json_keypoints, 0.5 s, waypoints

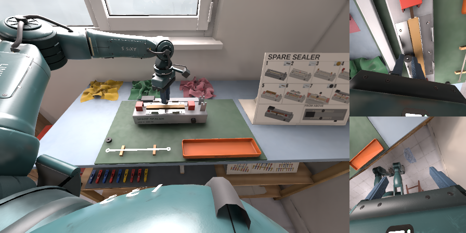R 337 -341 305, 0 1 -100, 0 -100 -1, 110. L 521 202 96, 1 0 -100, -99 13 -1, 22. Base. Head 18 45. Camera 107 25 436, 67 22 -71, 31 -95 0
{"right": {"points": [336.7, -341.7, 425.1, 336.6, -275.9, 305.6, 336.7, -405.9, 304.7]}, "left": {"points": [520.5, 201.8, 216.1, 500.5, 204.7, 95.9, 541.8, 199.5, 96.2]}, "base": [0.0, 0.0, 0.000], "head": [0.313, 0.784]}

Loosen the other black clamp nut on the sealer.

{"right": {"points": [336.9, -341.8, 425.2, 336.8, -276.0, 305.6, 336.8, -406.0, 304.8]}, "left": {"points": [520.5, 200.8, 216.1, 516.0, 192.8, 96.0, 526.9, 209.5, 96.2]}, "base": [-0.1, 0.1, 0.000], "head": [0.312, 0.783]}
